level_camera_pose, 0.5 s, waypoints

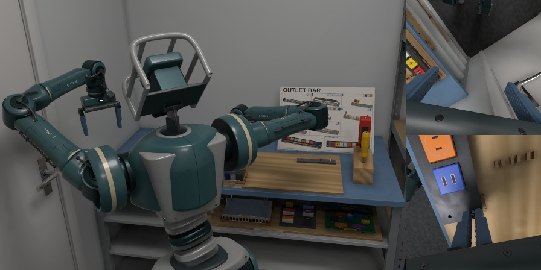R 111 760 1559, 0 100 0, 24 0 97, 8. L -383 521 1401, 0 100 0, -87 0 -49, 110. Base. Camera 836, -2 38 93, 100 6 0
R528690640500600500524500597008 L404630600500600500413500451110 B500500500

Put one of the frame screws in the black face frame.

R528692640500600500524500597000
